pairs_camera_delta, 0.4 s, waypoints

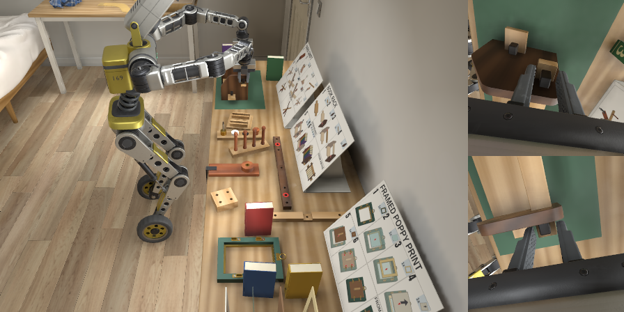R 50 -397 1914, 0 58 81, 100 0 1, 30. L 47 -540 2084, 0 81 59, 100 0 1, 30. Base. Camera 1068, 0 -76 -65

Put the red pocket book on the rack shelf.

R: position x=+0 y=-7 z=-7 rotation rx=-0.1 ry=-0.3 rz=-0.6 grip=-1 | L: position x=+0 y=-8 z=-7 rotation rx=+0.7 ry=+0.1 rz=+0.0
